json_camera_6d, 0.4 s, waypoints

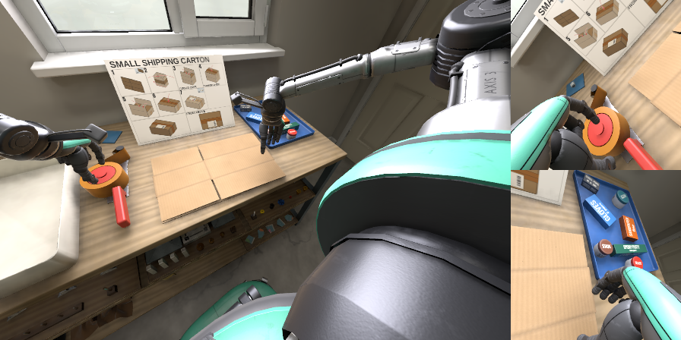R 34 -90 623, -9 81 58, 21 -56 80, 60, tips 15 9 124, 21 84 126, 4 85 125, -12 85 122, -27 84 110. L -416 2 439, -18 69 70, 32 71 -62, 30, tips 20 -18 125, 21 -84 125, 5 -40 64, -9 -37 59, -21 -37 55. Base. Head -39 42. Camera 497, 9 -66 -75
{"right": {"position": [0.034, -0.090, 0.623], "rotation": [-0.974, -0.195, 0.117, 0.208, -0.556, 0.804], "gripper": 0.060, "thumb": [0.015, 0.009, 0.124], "index": [0.021, 0.084, 0.126], "middle": [0.004, 0.085, 0.125], "ring": [-0.012, 0.085, 0.122], "little": [-0.027, 0.084, 0.110]}, "left": {"position": [-0.416, 0.002, 0.439], "rotation": [0.930, -0.111, 0.350, 0.320, 0.714, -0.623], "gripper": 0.030, "thumb": [0.020, -0.018, 0.125], "index": [0.021, -0.084, 0.125], "middle": [0.005, -0.040, 0.064], "ring": [-0.009, -0.037, 0.059], "little": [-0.021, -0.037, 0.055]}, "base": [0.000, 0.000, 0.000], "head": [-0.681, 0.739]}

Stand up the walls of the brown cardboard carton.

{"right": {"position": [0.033, -0.090, 0.622], "rotation": [-0.974, -0.194, 0.118, 0.208, -0.557, 0.804], "gripper": 0.060, "thumb": [0.015, 0.009, 0.124], "index": [0.021, 0.084, 0.126], "middle": [0.004, 0.084, 0.125], "ring": [-0.013, 0.085, 0.122], "little": [-0.027, 0.087, 0.110]}, "left": {"position": [-0.417, 0.003, 0.439], "rotation": [0.930, -0.112, 0.349, 0.320, 0.714, -0.623], "gripper": 0.029, "thumb": [0.020, -0.018, 0.125], "index": [0.021, -0.085, 0.125], "middle": [0.005, -0.040, 0.064], "ring": [-0.010, -0.037, 0.059], "little": [-0.020, -0.037, 0.055]}, "base": [-0.020, -0.055, 0.025], "head": [-0.681, 0.739]}
